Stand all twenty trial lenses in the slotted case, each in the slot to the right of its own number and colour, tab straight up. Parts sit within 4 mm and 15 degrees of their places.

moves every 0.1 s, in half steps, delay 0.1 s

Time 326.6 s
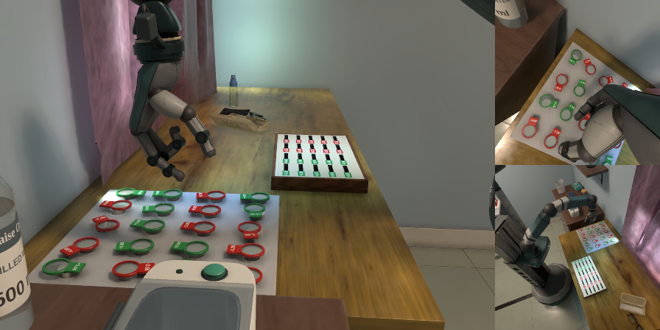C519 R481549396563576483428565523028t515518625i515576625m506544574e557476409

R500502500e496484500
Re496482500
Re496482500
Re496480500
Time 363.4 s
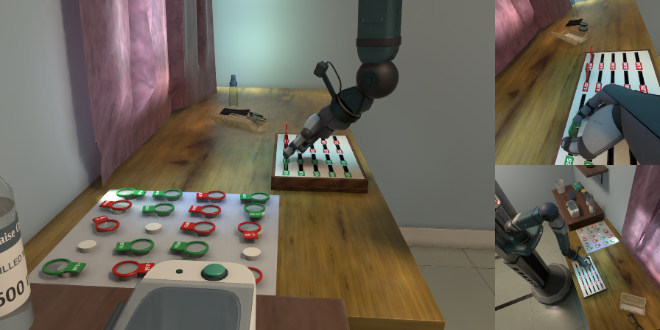C519 R522573482425564481511539591016t515525624i515568625m507544565e563443462

Rm500500503
Rm500500502
Rm500500502
hold
R499498497m500500502
R499494493m499500502
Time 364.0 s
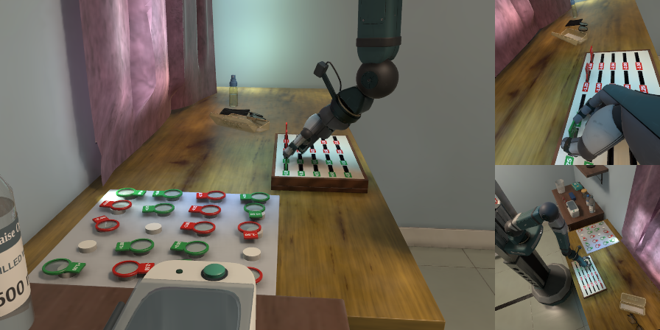C519 R522573482425564481511539591017t515525624i515569625m507544571e563443462

R499488487500498500500
R499486487m500500502
R499490488500498500500
R500494491
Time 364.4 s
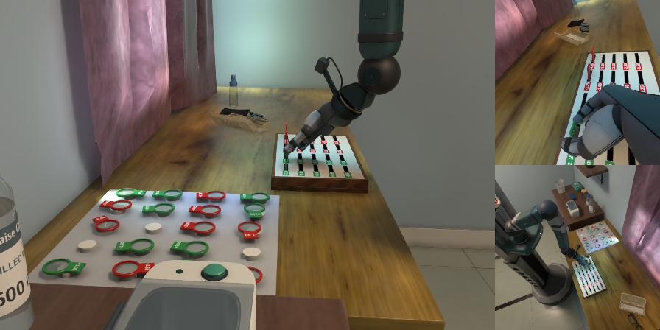C519 R522571479425564480509540591017t515525624i515569625m506544573e564441460

R499494493500498500500
R498490499
R500482504500500500500
R500470504
